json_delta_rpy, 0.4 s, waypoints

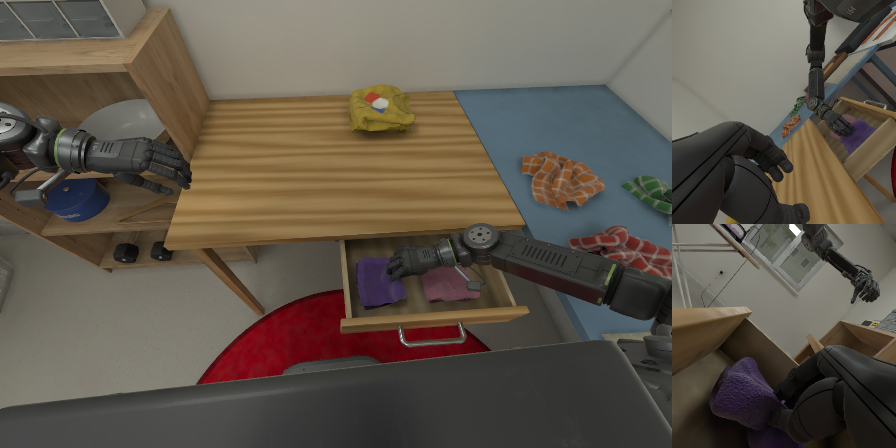R 342 -175 731, 1 43 -90, 3 90 43, 1, tips 12 35 104, 20 47 106, 3 49 107, -11 41 103, -23 41 92. L 451 245 982, 8 -43 -90, 5 90 -43, 31, tips 13 -18 104, 18 -61 105, 3 -61 105, -11 -61 102, -23 -63 91. Base. Head -6 57. Camera 122 -7 1333, 54 -5 -84, -10 -100 0

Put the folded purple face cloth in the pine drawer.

{"right": {"position": {"x": 1.0, "y": -10.1, "z": -12.0}, "rotation": {"roll": -3.8, "pitch": 0.2, "yaw": 0.1}, "grip": 0.00, "thumb": {"thumb_x": 4.7, "thumb_y": 26.7, "thumb_z": -14.8}, "index": {"index_x": -3.9, "index_y": -19.1, "index_z": -9.0}, "middle": {"middle_x": 0.3, "middle_y": -11.2, "middle_z": -5.6}, "ring": {"ring_x": -0.2, "ring_y": -1.4, "ring_z": -0.5}, "little": {"little_x": -0.1, "little_y": -0.1, "little_z": 0.0}}, "left": {"position": {"x": 0.3, "y": 0.6, "z": -0.2}, "grip": 0.39, "thumb": {"thumb_x": -0.1, "thumb_y": -0.1, "thumb_z": 0.0}, "index": {"index_x": 0.0, "index_y": 0.1, "index_z": 0.0}, "middle": {"middle_x": 0.2, "middle_y": -0.9, "middle_z": -0.2}, "ring": {"ring_x": 0.0, "ring_y": 0.6, "ring_z": -0.1}, "little": {"little_x": 0.0, "little_y": -0.1, "little_z": 0.0}}, "base": {"forward": 0.5, "left": 0.0, "turn_left": 0.0}, "head": {"pan": 0.0, "tilt": -0.1}}
